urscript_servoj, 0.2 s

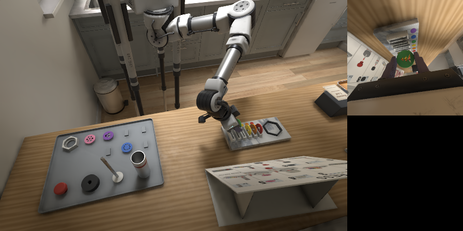R joints -47 110 107 111 105 97 43, 742 103 977, 17 62 -76, -97 26 0, 45. Torso joints 685. Base. Camera 979 -298 1533, -56 27 -78, 45 89 -1
servoj([-0.8290, 1.9138, 1.8710, 1.9377, 1.8370, 1.6860, 0.7520])
rq_move(150)
set_torso([0.685])
set_base([0.000, 0.000, 0.0000])

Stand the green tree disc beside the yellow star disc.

servoj([-0.7905, 1.9107, 1.9616, 1.8958, 1.9330, 1.6921, 0.7532])
rq_move(172)
